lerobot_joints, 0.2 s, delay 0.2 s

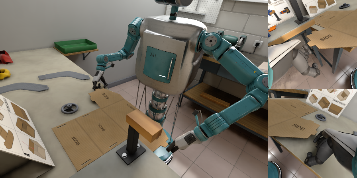R joints -25 29 16 124 51 -62 7, 318 -304 0, -7 37 -93, 100 1 -7, 28, tips 16 17 106, 16 77 108, 6 44 74. L joints 31 68 -54 99 86 -33 2, 421 299 3, -19 -33 -93, -94 34 7, 27, tips 16 -18 106, 16 -76 108, 6 -44 74. Torso joints 336. Base. Camera 942 394 588, -71 -48 -52, -61 79 9
{"right_j1.pos": -24.7, "right_j2.pos": 28.7, "right_j3.pos": 16.4, "right_j4.pos": 123.5, "right_j5.pos": 50.9, "right_j6.pos": -62.0, "right_j7.pos": 7.0, "right_grip.pos": 29, "right_thumb_x.pos": 15.9, "right_thumb_y.pos": 17.3, "right_thumb_z.pos": 106.4, "right_index_x.pos": 16.3, "right_index_y.pos": 76.7, "right_index_z.pos": 107.6, "right_middle_x.pos": 5.9, "right_middle_y.pos": 43.9, "right_middle_z.pos": 74.3, "left_j1.pos": 30.6, "left_j2.pos": 67.9, "left_j3.pos": -53.5, "left_j4.pos": 99.3, "left_j5.pos": 86.0, "left_j6.pos": -33.4, "left_j7.pos": 2.3, "left_grip.pos": 28, "left_thumb_x.pos": 15.8, "left_thumb_y.pos": -17.7, "left_thumb_z.pos": 106.3, "left_index_x.pos": 16.1, "left_index_y.pos": -75.9, "left_index_z.pos": 107.8, "left_middle_x.pos": 6.0, "left_middle_y.pos": -43.8, "left_middle_z.pos": 74.4, "t1.pos": 336.3, "forward.pos": 0.0, "left.pos": 0.0, "turn_left.pos": 0.0}

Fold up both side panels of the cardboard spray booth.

{"right_j1.pos": -22.6, "right_j2.pos": 29.6, "right_j3.pos": 15.8, "right_j4.pos": 130.2, "right_j5.pos": 48.7, "right_j6.pos": -68.4, "right_j7.pos": 14.1, "right_grip.pos": 29, "right_thumb_x.pos": 15.8, "right_thumb_y.pos": 17.2, "right_thumb_z.pos": 106.2, "right_index_x.pos": 16.2, "right_index_y.pos": 76.6, "right_index_z.pos": 107.7, "right_middle_x.pos": 5.9, "right_middle_y.pos": 43.9, "right_middle_z.pos": 74.7, "left_j1.pos": 32.2, "left_j2.pos": 70.6, "left_j3.pos": -52.6, "left_j4.pos": 106.8, "left_j5.pos": 80.8, "left_j6.pos": -35.9, "left_j7.pos": 11.7, "left_grip.pos": 28, "left_thumb_x.pos": 15.7, "left_thumb_y.pos": -17.7, "left_thumb_z.pos": 106.2, "left_index_x.pos": 16.0, "left_index_y.pos": -76.0, "left_index_z.pos": 108.2, "left_middle_x.pos": 6.0, "left_middle_y.pos": -43.8, "left_middle_z.pos": 73.7, "t1.pos": 336.3, "forward.pos": 0.0, "left.pos": 0.0, "turn_left.pos": 0.0}
